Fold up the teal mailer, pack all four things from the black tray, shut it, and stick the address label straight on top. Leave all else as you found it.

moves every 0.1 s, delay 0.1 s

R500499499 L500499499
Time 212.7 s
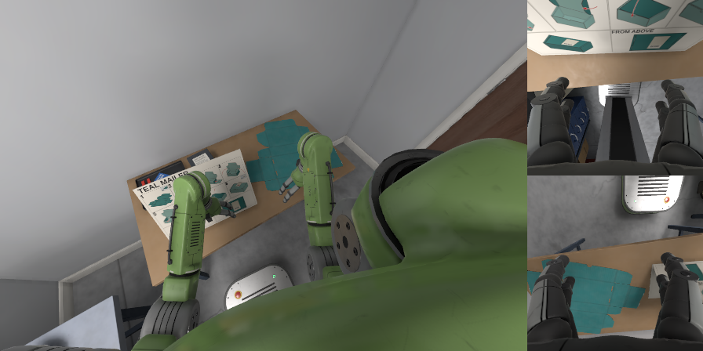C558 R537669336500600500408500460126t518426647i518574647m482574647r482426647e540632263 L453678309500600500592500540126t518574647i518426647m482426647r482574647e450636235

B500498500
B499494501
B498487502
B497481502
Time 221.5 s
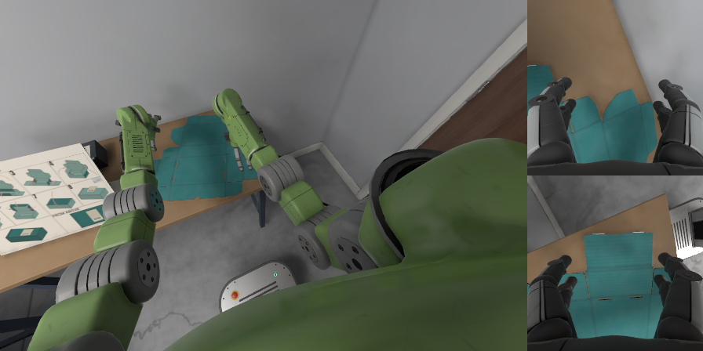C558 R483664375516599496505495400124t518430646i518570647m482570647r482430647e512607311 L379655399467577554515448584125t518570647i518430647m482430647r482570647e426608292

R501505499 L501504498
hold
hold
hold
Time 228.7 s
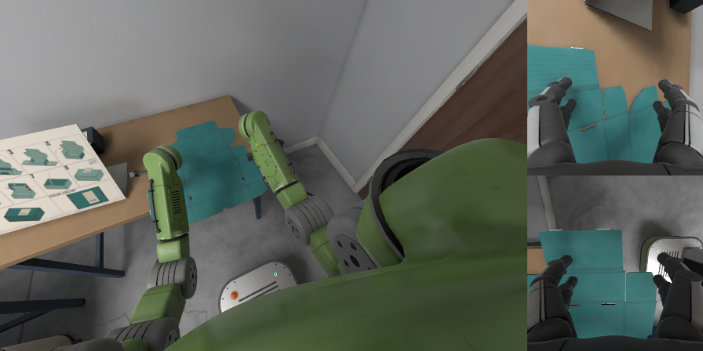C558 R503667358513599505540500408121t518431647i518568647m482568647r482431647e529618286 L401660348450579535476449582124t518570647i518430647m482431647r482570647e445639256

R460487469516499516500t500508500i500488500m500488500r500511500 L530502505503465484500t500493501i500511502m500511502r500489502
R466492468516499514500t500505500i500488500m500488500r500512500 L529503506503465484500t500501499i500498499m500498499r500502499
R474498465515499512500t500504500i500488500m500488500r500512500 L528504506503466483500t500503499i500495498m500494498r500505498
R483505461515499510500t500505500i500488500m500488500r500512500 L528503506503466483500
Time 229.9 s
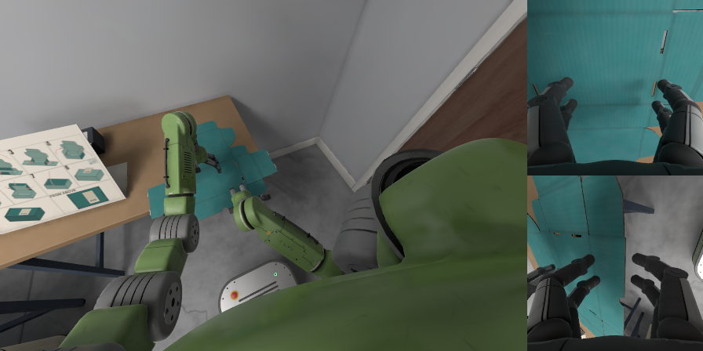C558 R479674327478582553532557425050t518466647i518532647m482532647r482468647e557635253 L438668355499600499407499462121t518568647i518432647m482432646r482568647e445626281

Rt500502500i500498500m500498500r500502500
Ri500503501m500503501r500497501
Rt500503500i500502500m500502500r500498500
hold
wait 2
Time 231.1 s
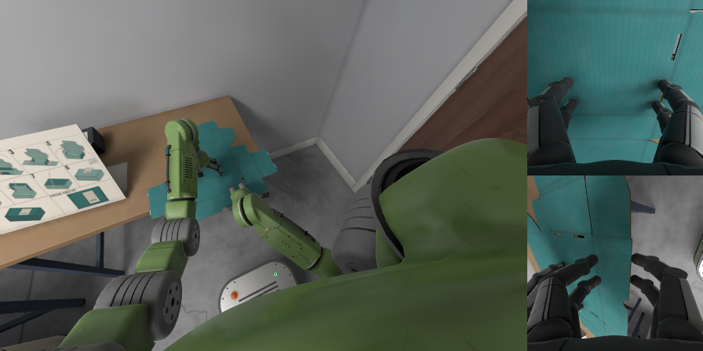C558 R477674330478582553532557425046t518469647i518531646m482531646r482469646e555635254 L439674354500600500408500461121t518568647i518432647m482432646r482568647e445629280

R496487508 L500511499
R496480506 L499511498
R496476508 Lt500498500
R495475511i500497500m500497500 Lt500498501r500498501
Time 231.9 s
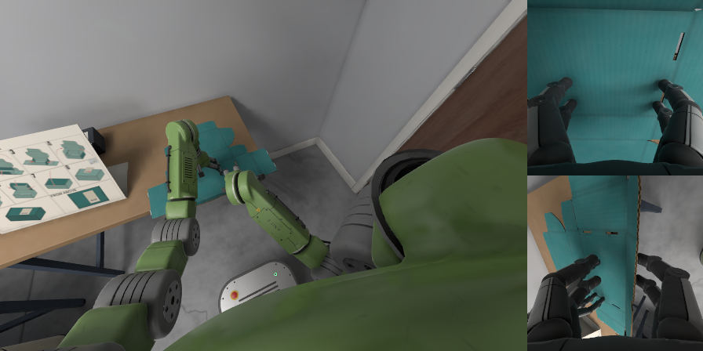C558 R473659340477582553532557425050t518469647i518535647m482535647r482469646e545634261 L438674356500600501409500460122t519569646i518431646m482432646r482569646e445629281

R488494525i500492499m500492499 Lt499497501m500501501
R488500524m500492499 Li500502501
R489504522i500493499m500492499 Lt499497501
R491506519
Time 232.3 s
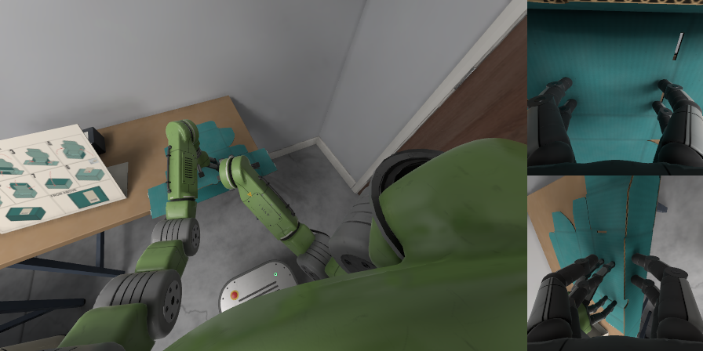C558 R469658350477582552532557424047t518469647i518531647m482532647r482469646e537634268 L438674356500600501409500459122t519569646i518431646m482431647r482569646e445629281

R494505512m500493499 L500511497t499496501
Li500503502r500497501
R499501502i500498500
Ri500499500 Lm500502501
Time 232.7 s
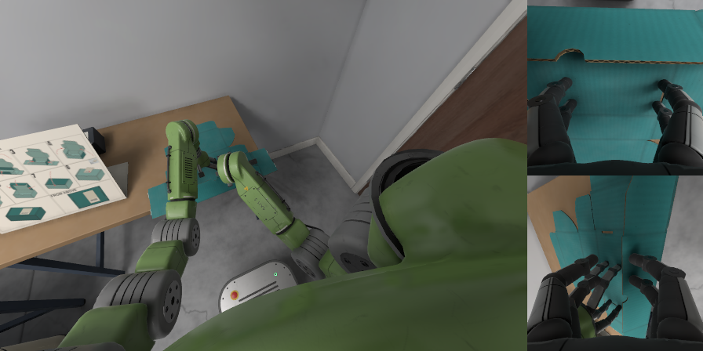C558 R467659354477582552532557425043t518469647i518528646m482529646r482469646e534634271 L438674356500600501409500459122t519568646i518431646m482431647r482568647e445629281

Li500504501m500502500
Ri500501500m500497500 Lt499496502
Lm500502500
Rm500498500
Ri500502500m500498500
Ri500502500 Li500504502r500497501
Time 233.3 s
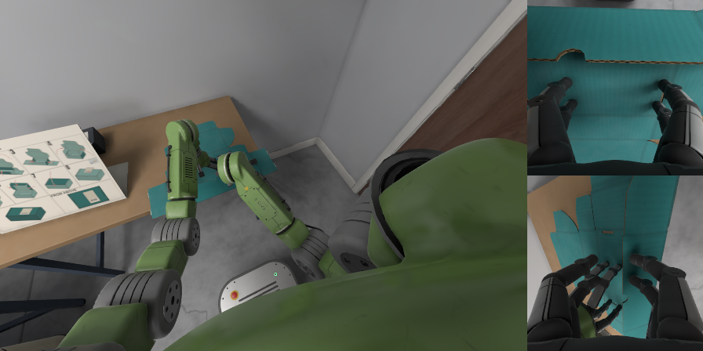C558 R467659354477582552532557425044t518469647i518528646m482529646r482469646e534634271 L438674356500600501409500459122t519569647i518431646m482432646r482568647e445629281

Rm500499500
Lt499495501i500505501
Ri500501500 Li500505501
Rm500499500
Rm500500501
Li500506502
hold
Rm500501500
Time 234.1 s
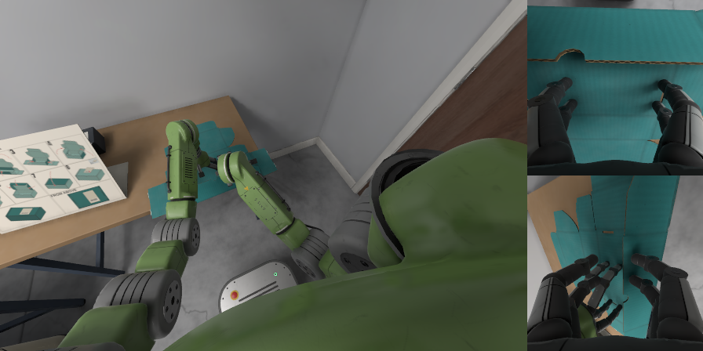C558 R467659354477582553532558425046t518469647i518531646m482530646r482469646e534634271 L438674356499600501409500459121t518568646i518431646m482432646r482568647e445629281

Lt499494501
Li500507502
hold
Rm500502500 Lm500502501
Lr500496501
Lt499494502
R500499500t500497500i500503500m500506501r500497500 Li500508502
R500487499t500492500i500509500m500513501r500491500e500492500 Le500505496
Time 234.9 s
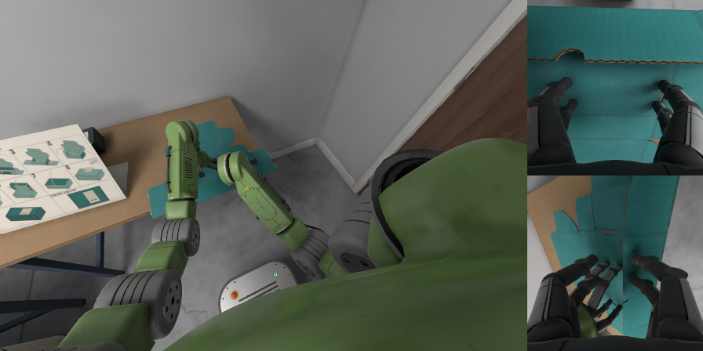C558 R467659354477582553532558425046t518469647i518531646m482530646r482469646e534634271 L438674356499600501409500459121t518568646i518431646m482432647r482568646e445629281

R501475498t500487500i500514500m500520500r500486500 Lm500501501
R502471500498503501500t500487500i500515500m500520499r500486500
R503474504494507503500i500511500m500514499 Li500508503m500501501
R507484516487515506500i500507500m500502500
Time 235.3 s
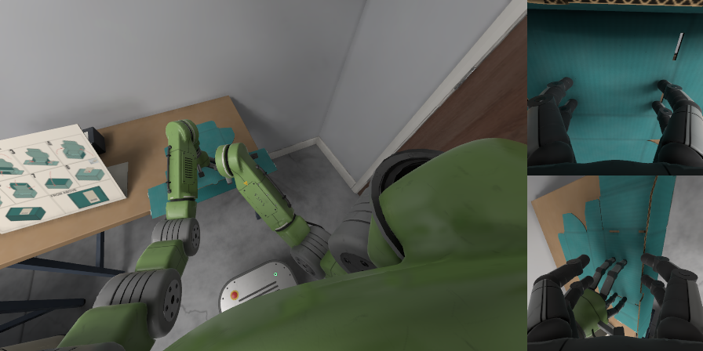C558 R468649353477583551529556422076t518455647i518547646m482551646r482455647e533630272 L438674356500600501409500459120t518568646i518432646m482432647r482568647e445630281

R511494526479523510500i500501500m500495500
R512499531476527512500i500498500 Lt500494502
R512500531476528512500 Lm500501500r500497501
R512500531476528512500
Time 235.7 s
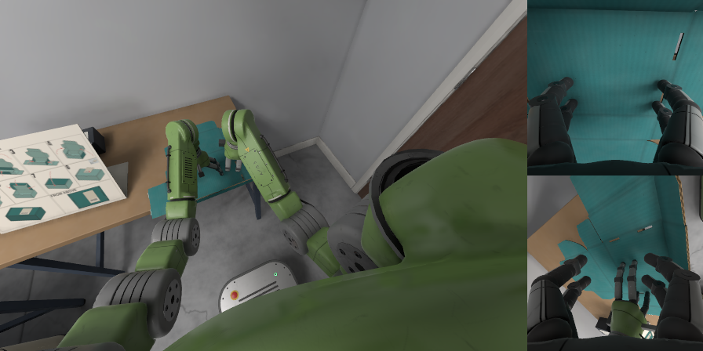C558 R472647362478591535497535406081t518453647i518549646m482550646r482453646e526624284 L439674355500600501409500459120t518568647i518432647m482432647r482568647e445630281

R512501531476528511500
R510505532476528510500 Li500507502
R507510533476528508500
R503514534476529506500
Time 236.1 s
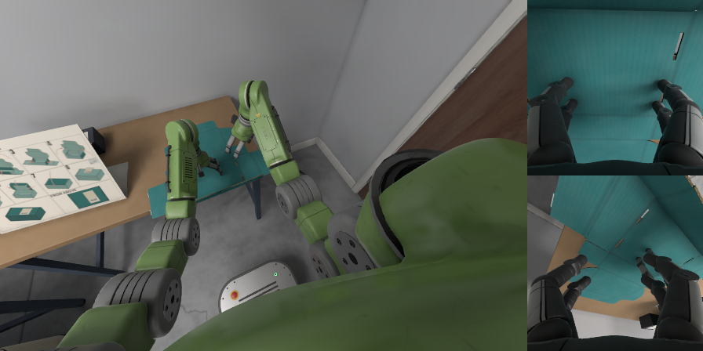C558 R478649376471595507449491414079t518453647i518548646m482549646r482453646e523617303 L439674355500600501409500460120t518568647i518432647m482432647r482568647e445629281

R501517535476529505500 Li500507501
R501518535476529504500
R501517533478527503500
R500511520487517502500
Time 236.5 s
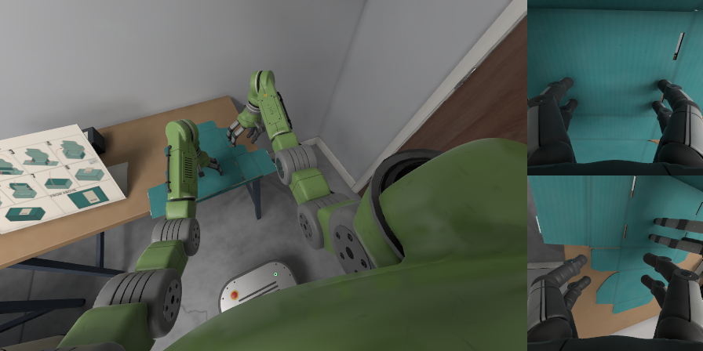C558 R479656390462591485421460453079t518453647i518548646m482549646r482453646e523610324 L439674355500600501409500460120t518568647i518432646m482433647r482568646e445630280

Lm500500499
R499501500501501500500 Li500506502
Lm500499500
L500509496t499495502i500504502m500497500r500498501
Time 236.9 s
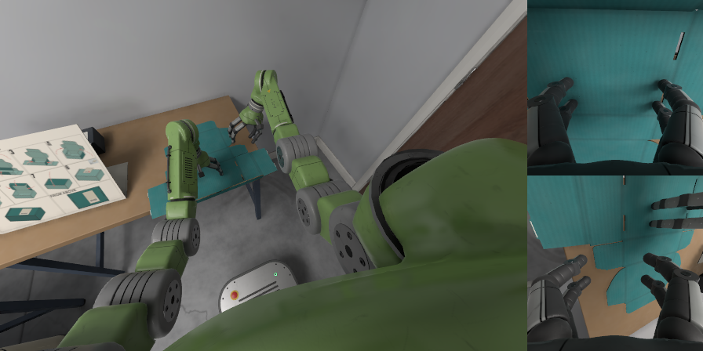C558 R479657393459590482418456465079t518453647i518548646m482549646r482453646e523606330 L439674355500600501409500460120t519569647i518433646m482433646r482568646e445630280

R498502501 L500500497r500499501
R498502501 L501491496500500500500i500503502
R498500500501499500500 L507489485t500497501r500501501
R498499499 L513492472t500503499i500497500r500502500
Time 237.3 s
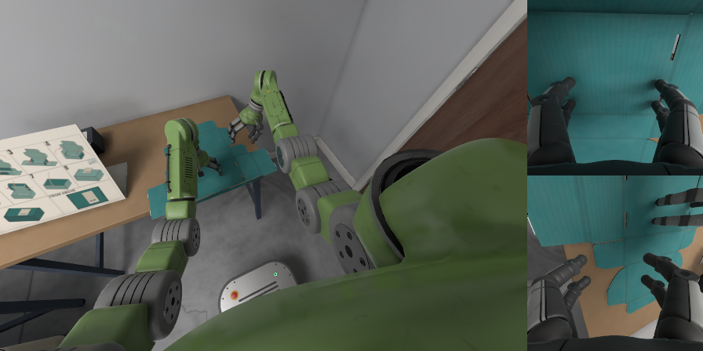C558 R479658393460590482418456465079t518453647i518548646m482549646r482453646e524606329 L439671353500600500409500459114t518564648i518435648m482430646r482567647e446629279

R499499498 L515498466t501505498i500495498r500502499
R499500499 L513502470t501505498
R498503500 L508509482e503506486
R497507500 L503513494i500499500e501504494
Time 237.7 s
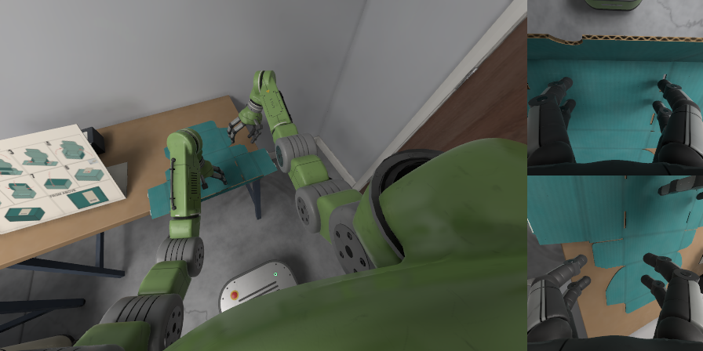C558 R478658394460590483418456464079t518453647i518548646m482549646r482453646e523606330 L445671341500600501409500460123t519569647i518431647m482430646r482569647e448635269

R497512499 L501509498503499501500e501507491
R497515498 L501504497508499503500
R496516497501500500500 L501504495510500505500
R496515498 L501504495511500505500t499499501
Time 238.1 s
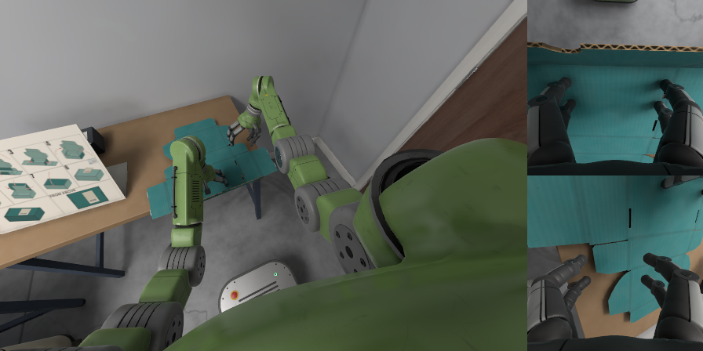C558 R476664394460590483418456464079t518453647i518548646m482549646r482453646e522607330 L445674341497600509409500459125t519571646i518430646m482430646r482571646e449638264

R498510498e498507501 L501504495511500505500m500501501e502508487
L501504495509500505500r500499501
L500504496506500503500t500499501
hold
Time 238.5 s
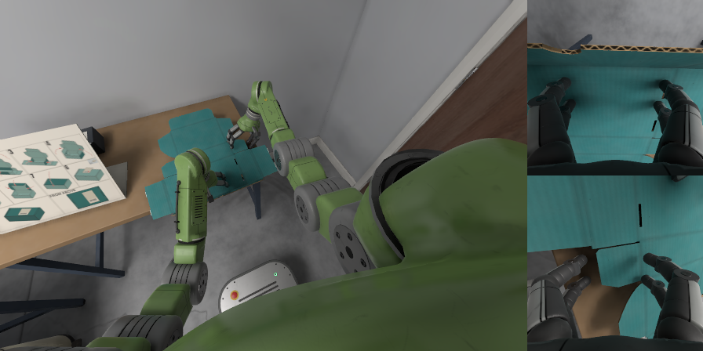C558 R476667394460590483418456463079t518453647i518548646m482549646r482453646e522610330 L446673340490597523409500459126t518570647i518429646m482429646r482570647e450643255

hold
Lt500498500i500502500
R498499498t500501500i500497500m500496500r500503500 Li500502501
R490499494t500507500i500491500m500491500r500509500
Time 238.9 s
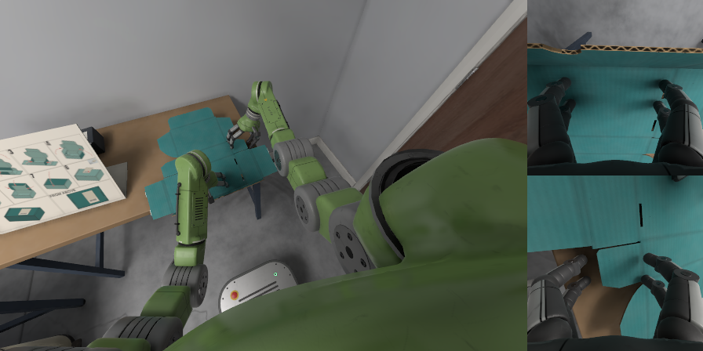C558 R475667394460590483418456463079t518453647i518548646m482548646r482453646e522610330 L446673340489596524409500459126t518570647i518429646m482429647r482570647e451643254

R483499490499499499500t500510500i500488500m500487500r500512500
R484495491t500510500i500488500m500487500r500512500 Lt501498500i500503501r500499500
R490490494t500507500i500488500m500488500r500512500 L500504499499500500500m500502501
R494490496500500499500t500499500i500488500m500488500r500512500 L499504500494500498500
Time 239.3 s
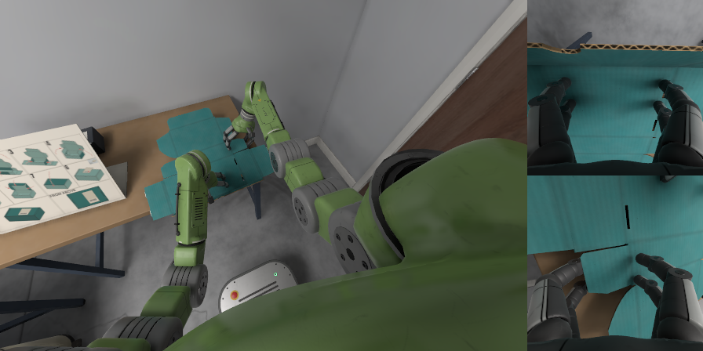C558 R471666391461590482418457463062t518459647i518537646m482537646r482463646e519610329 L446673340490597524409500459125t518570646i518429646m482430647r482570647e451644254

R497493498502500496500i500488500m500489500r500512500 L498505501488500495500t500498501m500501500
R495497498504500492500i500488500m500489500r500512500 L498506503486500494500
R491500497506500487500i500488500m500489500r500511500 L498507503485500494500
R489499492507500485500t500506500i500495499m500496499r500506498 L497508502486501494500i500502501
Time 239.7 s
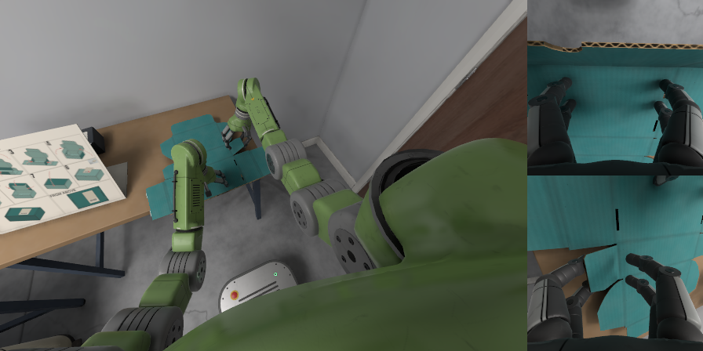C558 R468664390469594486414466461047t518459647i518521647m482522646r482477647e516609328 L445673341497600509409501459124t519571646i518430647m482430646r482571646e449639262

R489497486507500484500t500516498i500486494m500486494r500517493 L497510501487500495500r500497501
R493496483507500486500t500524495i500476487m500476488r500527486 L498511501490500496500r500496501
R497497483508500489500t500521494i500476487m500476487r500527486 L498513500492501496500t499498501
R500501489512501495500t500520493i500478489m500477489r500525488 L498513498494501498500t499500500i500499499r500495502
